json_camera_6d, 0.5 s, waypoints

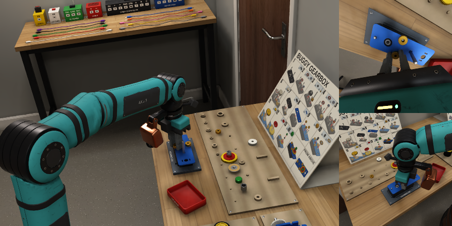R 22 108 1465, 10 84 53, 70 32 -64, 20. Camera 928, -10 -84 -53
{"arm": {"position": [0.022, 0.108, 1.465], "rotation": [0.710, -0.432, 0.556, 0.697, 0.322, -0.641], "gripper": 0.020}}

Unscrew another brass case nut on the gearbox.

{"arm": {"position": [0.022, 0.108, 1.466], "rotation": [0.920, -0.280, 0.275, 0.380, 0.460, -0.803], "gripper": 0.035}}
